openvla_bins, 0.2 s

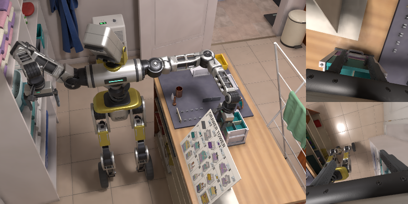R -487 15 1488, 1 69 73, -98 15 -13, 110. L 374 126 1844, -16 71 69, -21 -71 68, 54. Base. Camera 1547, -1 -69 -73

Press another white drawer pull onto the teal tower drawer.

128 128 128 128 128 128 255 131 128 128 128 128 128 101 128 128 128
